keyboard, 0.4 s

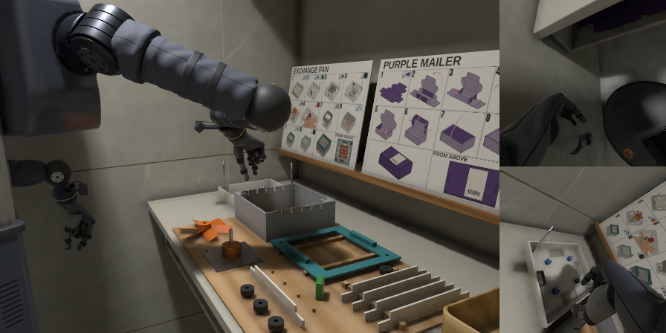R -6 275 1137, 17 98 -5, 47 -3 88, 24, tips 15 20 124, 15 74 125, 6 43 73, -10 40 64, -22 40 57. L -519 452 1039, -25 91 -32, -48 -40 -78, 10, tips 15 -29 125, 15 -64 125, 6 -44 74, -10 -40 66, -22 -39 60. Base. Camera 1189, -1 22 98, 100 3 0

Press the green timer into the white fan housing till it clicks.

R> d20 r4 s84 e28 z2 ring 0 0 1 little 1 -1 2 L> x1
